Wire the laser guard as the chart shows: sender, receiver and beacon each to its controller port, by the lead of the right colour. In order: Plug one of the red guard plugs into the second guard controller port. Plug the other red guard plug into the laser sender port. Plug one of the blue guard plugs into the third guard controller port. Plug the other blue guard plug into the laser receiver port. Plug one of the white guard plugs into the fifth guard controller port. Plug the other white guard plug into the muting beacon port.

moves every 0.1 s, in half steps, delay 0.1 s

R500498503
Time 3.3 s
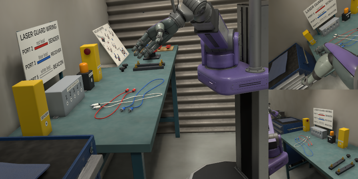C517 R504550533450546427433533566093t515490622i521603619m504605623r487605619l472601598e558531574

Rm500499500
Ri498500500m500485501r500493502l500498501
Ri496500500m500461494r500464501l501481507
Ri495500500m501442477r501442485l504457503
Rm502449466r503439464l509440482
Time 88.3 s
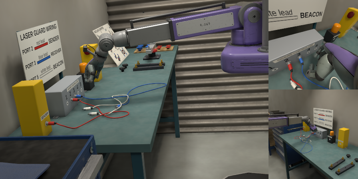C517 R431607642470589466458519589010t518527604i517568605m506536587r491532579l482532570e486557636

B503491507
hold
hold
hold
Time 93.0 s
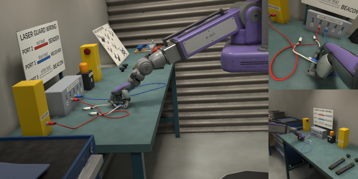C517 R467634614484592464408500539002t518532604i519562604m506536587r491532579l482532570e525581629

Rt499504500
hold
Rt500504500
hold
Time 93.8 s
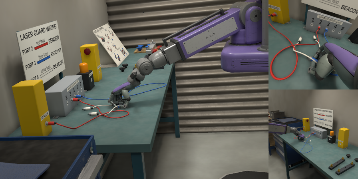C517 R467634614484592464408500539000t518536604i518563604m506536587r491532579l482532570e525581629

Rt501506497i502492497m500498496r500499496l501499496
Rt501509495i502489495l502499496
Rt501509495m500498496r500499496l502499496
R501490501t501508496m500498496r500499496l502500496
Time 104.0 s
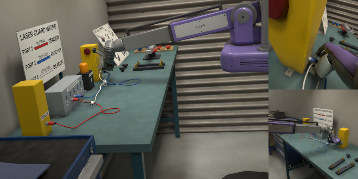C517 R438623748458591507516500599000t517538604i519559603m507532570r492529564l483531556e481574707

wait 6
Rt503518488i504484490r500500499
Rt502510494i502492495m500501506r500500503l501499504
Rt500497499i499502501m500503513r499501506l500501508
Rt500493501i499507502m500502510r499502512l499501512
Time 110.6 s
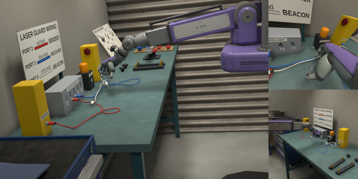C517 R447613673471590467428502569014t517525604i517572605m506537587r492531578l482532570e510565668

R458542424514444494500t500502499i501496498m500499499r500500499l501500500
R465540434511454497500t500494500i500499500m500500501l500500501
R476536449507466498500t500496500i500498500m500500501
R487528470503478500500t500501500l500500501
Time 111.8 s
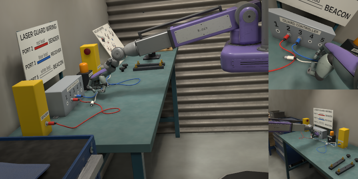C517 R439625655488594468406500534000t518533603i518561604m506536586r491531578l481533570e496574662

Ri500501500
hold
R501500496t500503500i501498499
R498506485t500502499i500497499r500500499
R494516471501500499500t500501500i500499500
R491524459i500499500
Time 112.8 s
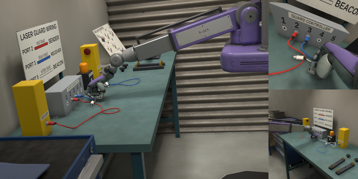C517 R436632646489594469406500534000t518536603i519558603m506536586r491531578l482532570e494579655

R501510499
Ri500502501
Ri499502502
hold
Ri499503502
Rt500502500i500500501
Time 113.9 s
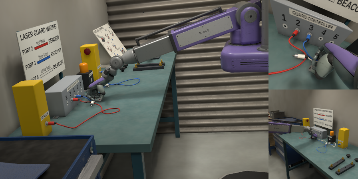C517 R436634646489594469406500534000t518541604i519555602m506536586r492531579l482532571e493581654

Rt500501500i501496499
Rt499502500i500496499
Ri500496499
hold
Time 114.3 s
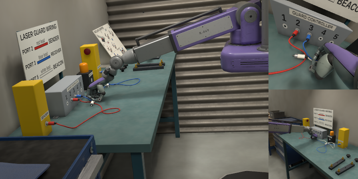C517 R436634646489594469406500534000t518541604i520553603m506536586r492531579l482532571e493581654

Rt500503499i500499499
hold
hold
R504488498i500499500
R508476494t500500499i500498499r500500499
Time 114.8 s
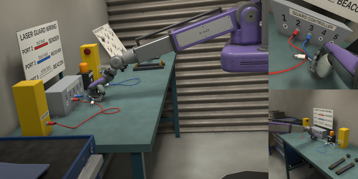C517 R436634646489594469406500534000t518542604i520554603m506536586r492531579l482532571e493581654

R518468489t501504496i501494496m500499497r500499497l501500497
R522472487t501507494i502491494m500498496r500499496l502499496
R518490489t501509494i502491494m500498496r500499496
R507510493t501509494i502492494m500498496r500499496l502499496
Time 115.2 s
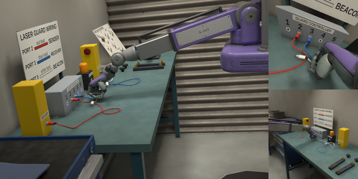C517 R439629644489594469406500534000t518542603i520552602m506535584r492530576l482532568e496577652

R496518499i502492494m500498496r500499496l501499496
R487514502m500499496r500499496l501499496
R482508505m500499496r500499496l501499496
R479502505m500499496r500499496l501500496
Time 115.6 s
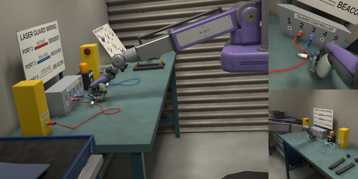C517 R438632643489594469406501534000t517542603i520551601m506533579r492529572l483530563e495579651

R485504505m500499496r500499496
R495506503m500499496r500499496
R501508501m500500496r500500496l500501498
R501506501
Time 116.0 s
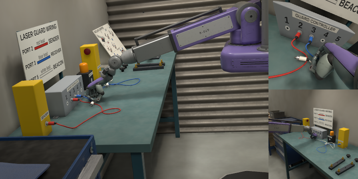C517 R435633643489594469406501534000t517542603i520551601m507532575r492528568l484530559e492580652

R501504501m500500497r500500497
Rm500500497r500500497
hold
hold
Rr500501498
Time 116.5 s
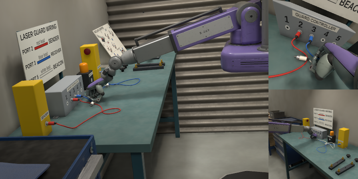C517 R435634643489594469406500534000t518542602i520551601m507532570r492528565l483531557e492581652

R506502503
R510502507500502500500
R520500510500506500500
R535500515500510500500
R548500519500512500500
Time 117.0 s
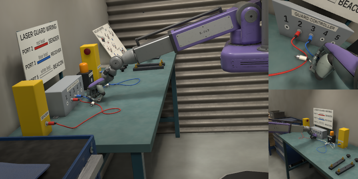C517 R436634644489594469407501536000t518542602i520551601m507532570r493529564l483531557e494581652

R559500524500516500500
R565500523500520500500
R569500522500522500500t501509495
R569500519500524500500
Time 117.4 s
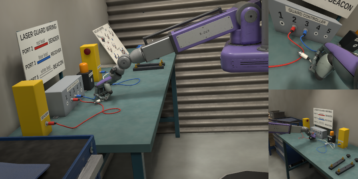C517 R446634648485594470411501545000t518542602i520551601m507532570r493529564l483531557e504580652

R569500519501526499500
R565500518501524499500
R557502514503522500500
R547502510501518501500
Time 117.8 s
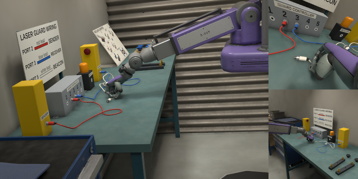C517 R459633651481594473419501559000t518542602i520551601m507532570r493529564l483531557e517580650

R534500507500512500500
R522500506500508500500
hold
hold
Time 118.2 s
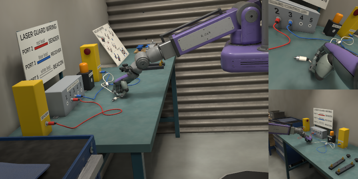C517 R466634653478594475425500566000t518542602i520551601m507532570r493529564l483531557e524579649

hold
hold
hold
R501498501
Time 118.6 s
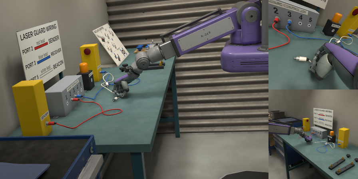C517 R466634653478594476426500567000t518542602i520551601m507532570r493529564l483531557e524579649

Rt501504498i501498498m500500503r499500502l500500502
R503500500t500495500i499507502m500501507r499501507l500500509
Rt499489501i497514504m500503514r499500509l499501509
Rt499487503i498514504m500504511r499502510l499501511
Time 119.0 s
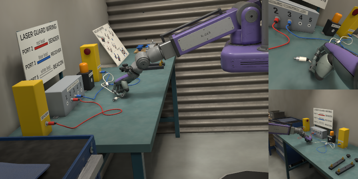C517 R466633653478594476426500567000t518542602i521553602m507532573r492529567l483531559e524579649

Rt500487503i498509502
Rt500490502m500501503
Rt500492502m500501502r500501501l500501502
R501498501t500494502m499501502
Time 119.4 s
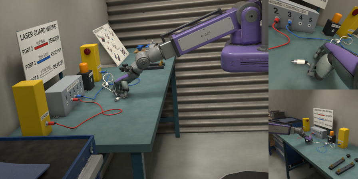C517 R466633653478594476426500567007t518529603i518566605m507536584r491531578l482532569e524579649

R501490501495500503500t500496501m499500502
R503480503490500508500
R503474503488500511500t499501500m500500501
R504474504486500512500t499504499
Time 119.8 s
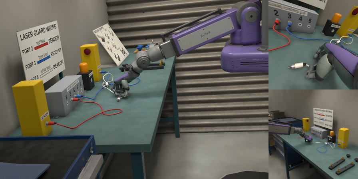C517 R466632653476593473426501567012t518524604i518567605m506536586r491532578l482532570e525578650

R504482504486500512500t500505500
R503490503491500510500
R501494501
hold
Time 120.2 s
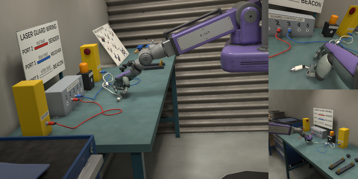C517 R466628653469589465426500567008t517529604i518567605m506536587r491532578l482532570e528577653

hold
hold
hold
hold
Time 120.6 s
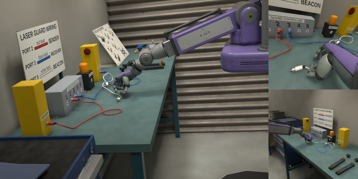C517 R466628653469588465426500567007t518529604i518567605m506536587r491532578l482532570e529577653

hold
hold
R501496501500498500500t500499500i500501500
R501480501499492501500t500498500i500502500
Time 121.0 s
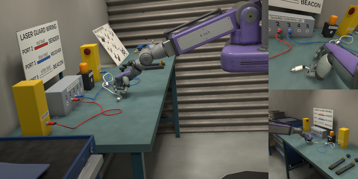C517 R466628653469588465426500567007t518529604i518567605m506536587r491532578l482532570e529577653

R501462501496482502500
R503456500495466503500
R501462499492452503500
R501486499493444505500
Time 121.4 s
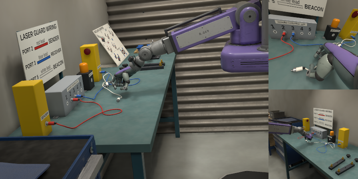C517 R466622653472587460418501558010t518527604i518568605m506536587r491532578l482532570e529573657

R501506496495440503500
R500520494499446501500
R500522494501456501500
R500518497501472501500
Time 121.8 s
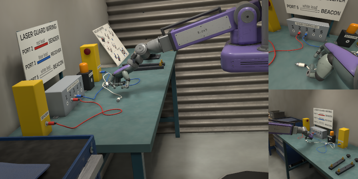C517 R467622651488586450403500524010t518527604i518568605m506536587r491532578l482532570e524574668

R503512500500484500500
hold
hold
hold
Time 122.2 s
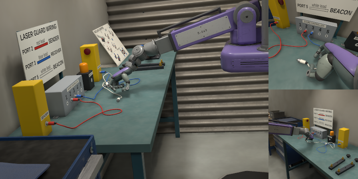C517 R467625651495586450401500510010t518527604i518568605m506536587r491532578l482532570e521577671

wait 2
R499506489500498500500
R497512476500496500500
R495522461501494499500
R495526458503494500500
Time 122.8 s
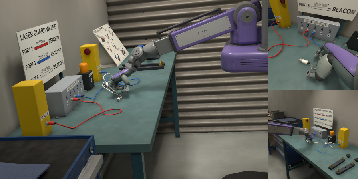C517 R467627648496586450400500509010t518527604i518568605m506536587r491532578l482532570e521578669

R495528463501494501500
R499528475
R501522487
R501514496
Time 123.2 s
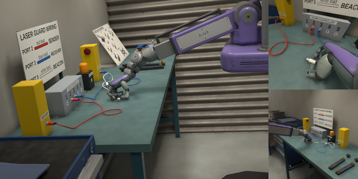C517 R466633641497587450400500505010t518527604i518568605m506536587r491532578l482532570e519582664

hold
hold
Rt500502500i500499501
Rt500505500i500496500
hold
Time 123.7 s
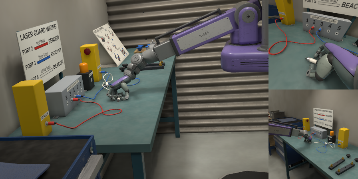C517 R466634641497587450400500506010t518527604i518568604m506536587r491532578l482532570e519584663

Ri500496500
R503502500i500496500
Rt499501500i500496500
Rt499502500i500496500
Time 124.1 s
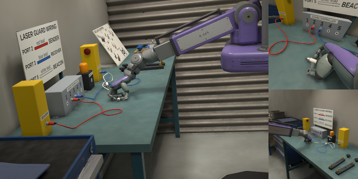C517 R466634641497587450400500506003t518532604i518563604m506536587r491532578l482532570e519584663

Rt499503501i500496500
Rt500504500i501496499
Rt500501500i501498499
Rt500504497i501495496m500499497r500499496l501499498
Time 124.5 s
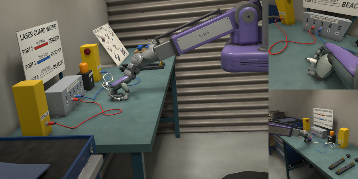C517 R466634641497587450400500506000t518534604i519559604m506536586r491532578l482532570e519584663

Rt500508495i501491494m500498496l502499496
R501500501t500509496m500498496r500499496
R501490501t500510496i502490495m500498496r500499496l502500496
R501480501m500498496r500499496l501500496
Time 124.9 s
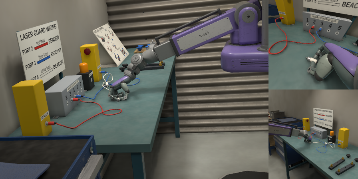C517 R466634641497587450400500506000t519535603i519559603m506535583r491531575l483531566e519584663

R501468501t501508496i502492496m500499496r500499496l501499496
R501462501t500505497i501495498m500499496r500499496l501499496
R501464501t500504497i500496498m501499496r500499496l501500496
R501472501m501499496r500499496
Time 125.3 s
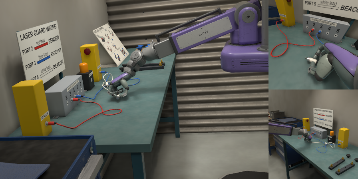C517 R466629641497587450400500506000t518536604i520559604m506533578r492529571l483531561e519580663

R501482501i501495497m500499496r500499496l500500498
R501490501m500499496r500500496l500500498
hold
Rm500500497r500500497
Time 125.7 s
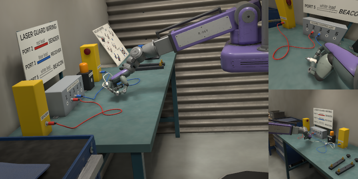C517 R466625641497587450400500506000t518536604i519559604m507532573r492528567l483531558e519577663

hold
hold
R497492506497510500500
R491484510497524500500
R482476517496540502500
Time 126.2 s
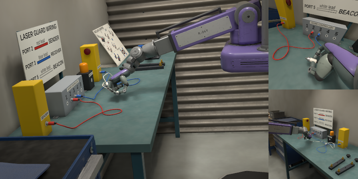C517 R466625641496586450400500507000t518536604i519559604m507532570r492528565l483531556e519576663

R478470521496550502500
R474466523493558502500t501504497i501494497m500501500r500501498
R473464524495562503500t501506496i501493496
R471468523495564503500i501492495
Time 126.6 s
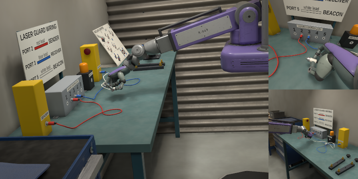C517 R461620645480585451407501538000t518536604i519559604m507532570r492528565l483531556e522573659

R471472523496564504500t501508495i502491495r500500498
R469480523499564504500t501509494i502490494
R466486523500566503500
R464496525501566501500i501490494
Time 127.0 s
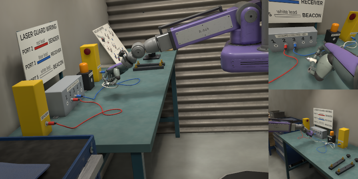C517 R454615649460583461431501573000t518536604i520559604m507533570r492529564l483531556e520569650

R463502526503566500500
R460512526503566497500
R456518525504566496500
R446524524503564494500
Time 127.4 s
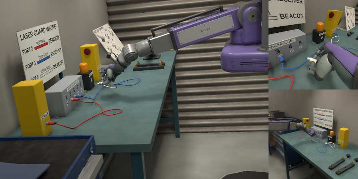C517 R446615655448583481468501595000t519536604i520559604m507533570r492529564l483531556e509570640

R439526523503560494500
R436526520501550496500
R440522516500538497500
R457514509501522499500
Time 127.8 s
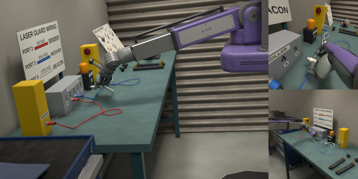C517 R435621660447585503507501600000t519536604i520559604m507533570r492529564l483531556e487575633

R476506506501512499500
R492500503t501508495i501491495m500500499
Rt500505497i500494498
Rt500503497i500496498
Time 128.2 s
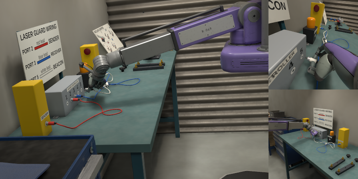C517 R429623661449586509518500598000t519536604i520559604m507533570r492529564l483531556e477577631

hold
Ri501495497
hold
hold
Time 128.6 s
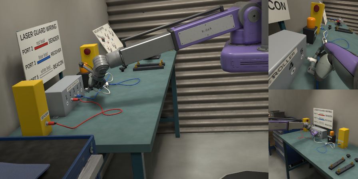C517 R429623661449586509518500598000t519536603i519560605m507533570r492529564l483531556e477577631

R497498500500496503500
R494498500500494506500
R493498502
R492498503
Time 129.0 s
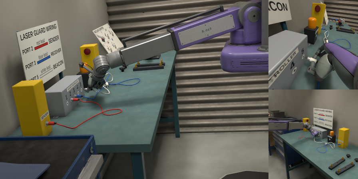C517 R428623661447584508516500599000t519536603i519560605m507533570r492529564l483531556e477577632

R492498503500498500500
R492496503
R493496502
R493496502
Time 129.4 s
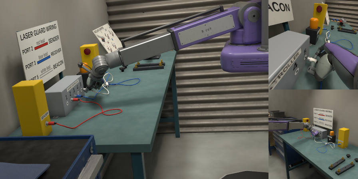C517 R425623662447584508515500599000t519536603i519560605m507533570r492529564l483531556e476577632

R496498502
R496498502i501493497
R496498502t500504498i501492496
Rt500505497
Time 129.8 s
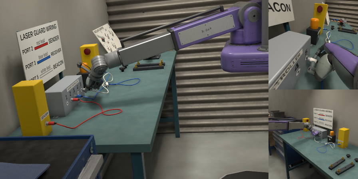C517 R425623662447584508515500599000t519536603i519560604m507533570r492529564l483531556e475577632

Rt500507497i502491495
Rt500508496i502490494
Rt501509495i502489493
Ri502489494
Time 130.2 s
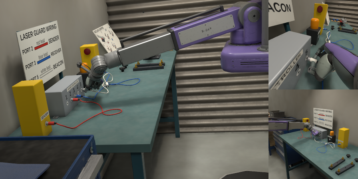C517 R424623662447584508515500599000t518536603i519559604m507533570r492529564l483531556e475577632

hold
Rt502514491i504485490m500500501l501500502
R497500500t502517489i504482488
R494500500t502519488i504481487l500500501
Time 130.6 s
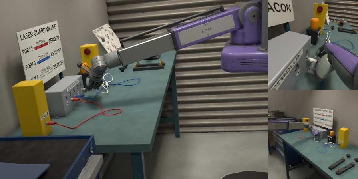C517 R424623662447584508515500599000t518536603i519559604m507533570r492529564l483531556e474577632

R493498502
R489498503m500500499
R487498502
R487500502
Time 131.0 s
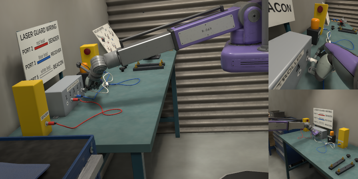C517 R424623662447584508515500599000t517536604i519558603m507533570r492529564l483531556e474577632

R486500501
R485502502
R485502502
R489500501t504519486i504483488
